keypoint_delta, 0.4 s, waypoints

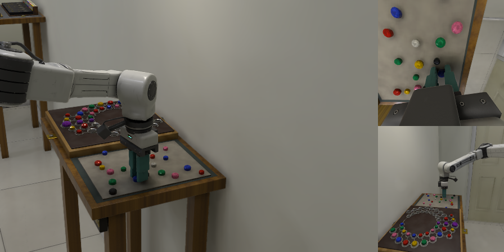R -102 582 1030, 0 100 0, 63 0 -78, 19. Base. Camera 600, 1 40 92, 100 -4 0

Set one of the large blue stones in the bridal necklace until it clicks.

R500494500512500486489500514 B500500500
